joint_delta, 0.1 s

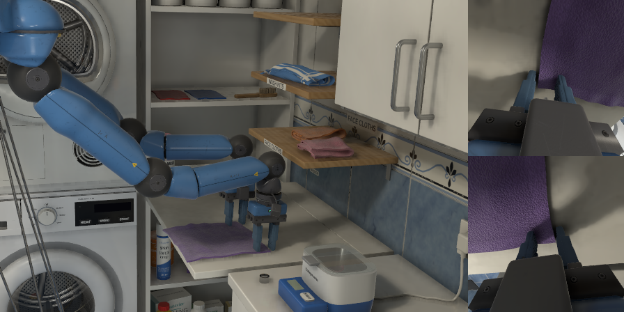R joints -2 40 57 0 -100 -88, 655 -191 15, -3 0 -100, 100 0 -3, 33. L joints -19 47 44 1 -93 -65, 649 12 15, -3 0 -100, -99 -10 3, 34. Torso joints 681. Base. Camera -9 -1657 677, 35 90 -25, 94 -35 3

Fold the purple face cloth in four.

R500500497500503500500 L500501494500505500500 B500500500
